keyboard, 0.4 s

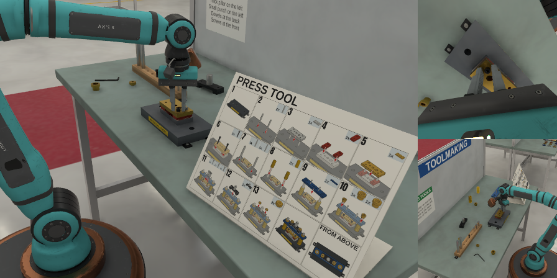R -79 465 1054, 0 100 0, -100 0 -2, 20. Base. Camera 1418, 1 48 88, 100 -3 0

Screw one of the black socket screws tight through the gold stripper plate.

> a1 q46
